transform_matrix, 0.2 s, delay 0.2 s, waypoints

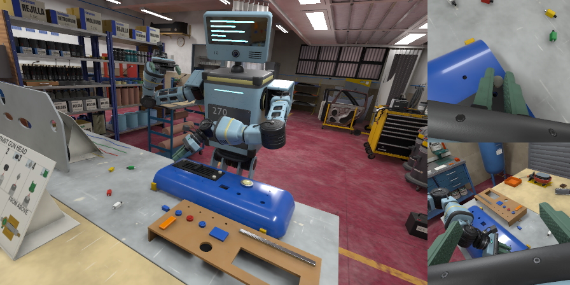R 345 -220 452, 57 77 -29, 81 -58 5, 110. L 430 -87 69, 55 -49 -68, -66 -75 0, 15. Base. Camera 1153 510 479, -83 -46 -33, -50 86 8
right matrix: 0.130 0.813 0.567 0.345 0.268 -0.579 0.770 -0.220 0.955 0.052 -0.293 0.452; gripper: 0.110
left matrix: 0.507 -0.664 0.549 0.430 -0.452 -0.748 -0.486 -0.087 0.733 -0.002 -0.680 0.069; gripper: 0.015
base: 0.000 0.000 0.000

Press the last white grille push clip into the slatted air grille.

right matrix: 0.127 0.815 0.565 0.344 0.267 -0.577 0.772 -0.220 0.955 0.053 -0.291 0.452
left matrix: 0.512 -0.656 0.555 0.419 -0.446 -0.755 -0.480 -0.081 0.734 -0.002 -0.679 0.062; gripper: 0.000
